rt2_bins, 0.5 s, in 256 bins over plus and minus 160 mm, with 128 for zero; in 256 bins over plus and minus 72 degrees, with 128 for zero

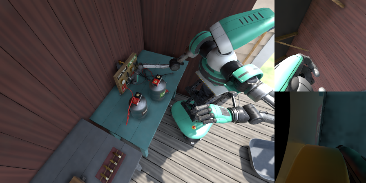R 658 -391 834, 95 18 -25, -26 3 -96, 0, tips 9 38 103, 18 60 109, 6 46 63, -10 43 56, -22 42 51. L 496 339 1339, 78 -27 -57, -53 19 -82, 14, tips 17 -27 106, 17 -68 107, 7 -44 74, -10 -40 66, -22 -39 59. Base. Camera 748 512 1898, -11 -58 -81, -94 33 -11

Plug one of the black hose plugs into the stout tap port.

0 128 131 128 128 128 128 255 128 128 128 128 128 128 128 128 128 128 128 128 128 128 128 128 128 128 128 128 128 218 128 128 128 128 128 128 128 128 128 128 128 128 128 128 128 128 128 128
